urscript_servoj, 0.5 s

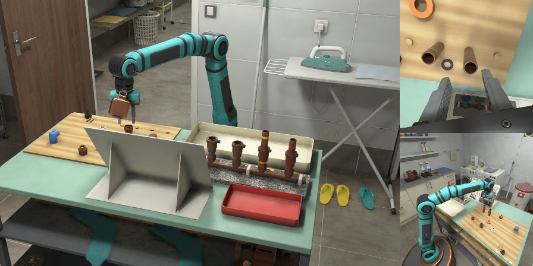R joints -7 10 80 0 89 -45, 757 92 1029, 0 1 -100, -80 60 1, 43. Base. Camera 1664 1472 1811, -61 -65 -46, -73 68 2
servoj([-0.1298, 0.1779, 1.4047, 0.0055, 1.5567, -0.7927])
rq_move(156)
set_base([0.000, 0.000, 0.0000])

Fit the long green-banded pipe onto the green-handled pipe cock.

servoj([-0.0444, 0.2228, 1.4058, -0.0010, 1.5082, -0.8782])
set_base([0.000, 0.000, -0.0003])
